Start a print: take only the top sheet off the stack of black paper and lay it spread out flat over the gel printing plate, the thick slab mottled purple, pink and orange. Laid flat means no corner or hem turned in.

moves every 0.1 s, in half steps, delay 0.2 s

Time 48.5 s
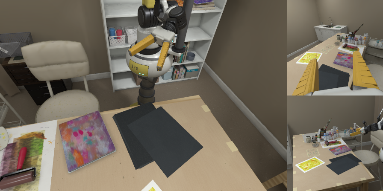C545 R502589387443538427419490558111e511490498

hold
R501498498
R503492488496498501500
R508482471489494501500
R516468450483490502500
R522456434477484502500
R533446418470478502500
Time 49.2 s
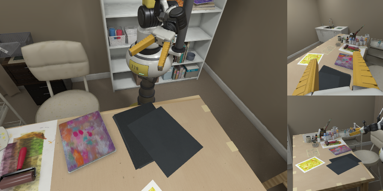C545 R503585381446533423417494556111e512490496

R545438406466472503500
R555434399465466505500
R565438400469460506500
R577446401471454507500
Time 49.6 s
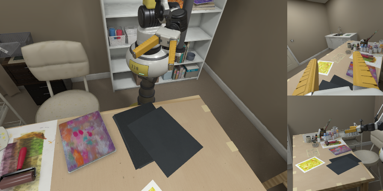C545 R511575365458517411410502543111e514491488

R589460404477448508500
R595482410485444508500
R595506420495442509500
R597534433505440512500
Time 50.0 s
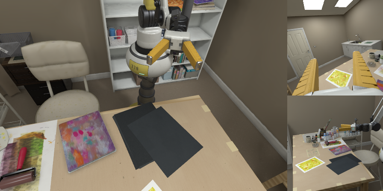C545 R530564342494498400400502506111e517493476

R602566445516440517500
R596598462528444520500
R577630476539450523500
R549644489547460523500
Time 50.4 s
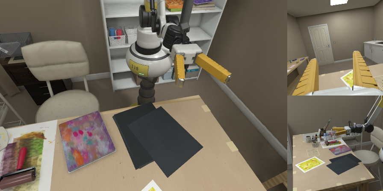C545 R550577331533509406406493466111e518497461

R519648499551470525500
R495642509553478525500
R479630515552486523500
R466616518548494522500
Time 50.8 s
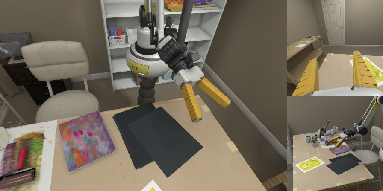C545 R556607330548544424418494444111e517504447

R464592519540498519500
R468570518533500517500
R473550513523500513500
R483528508514500508500
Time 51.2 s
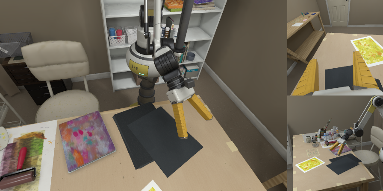C545 R550626333544567440420499440111e516508440

hold
hold
R502500501
hold
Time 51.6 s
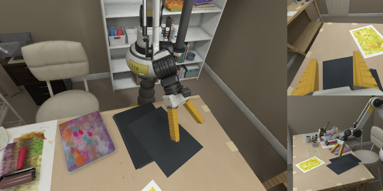C545 R547631335540574446420500441111e516509439

R500504500
R503522497
R504546493
R508572488
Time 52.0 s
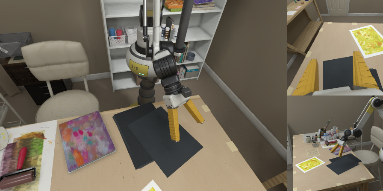C545 R547633335540574446420500441111e516510438

R510588486
R510598486
R510598488501502502500
R507586489
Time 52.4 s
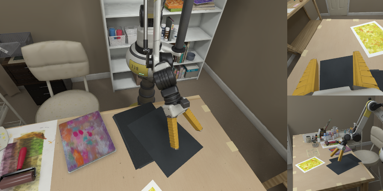C545 R549650332540574446420500441111e518523425

R507568491
R505546495
R503530497
R502514499
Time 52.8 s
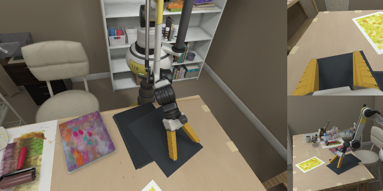C545 R550665330539574445419500441111e520535416

hold
hold
hold
R494512492
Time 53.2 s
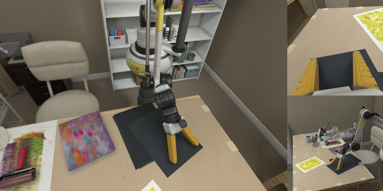C545 R551667330539574446419500441111e520536415

R489522487500498500500
R489524487
R494516492
hold
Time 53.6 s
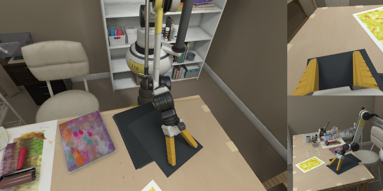C545 R549671327540574446420500440111e519540413

hold
hold
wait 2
R500502500
R500504500
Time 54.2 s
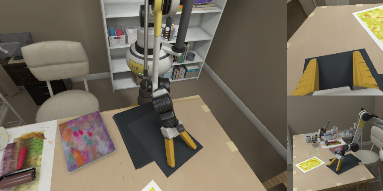C545 R549671327540574446420500441111e519541413

hold
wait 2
R500506500
hold
hold
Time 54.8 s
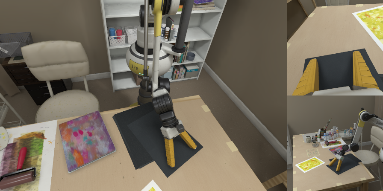C545 R549671327540574446420500441111e519541413

R501504498
hold
hold
R500504500500500500490
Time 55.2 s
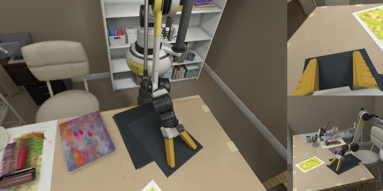C545 R549671327540574446420500441111e519541413

R500504500500500500490
R501506498500500500490
hold
hold
R500504500500500500490
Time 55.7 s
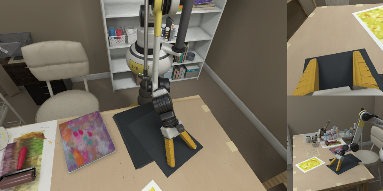C545 R549671327540574446420500441109e519541413

R501506498500500500490
R501508498500500500490
R501508496500500500490
R501508496500500500490
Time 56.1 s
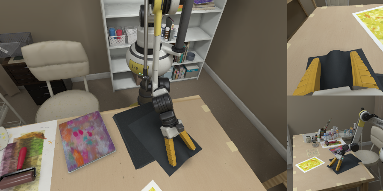C545 R549671328540574446420500441093e519540413

R501508496500500500490
R501508498500500500490
R501508498500500500490
R501508498500500500490
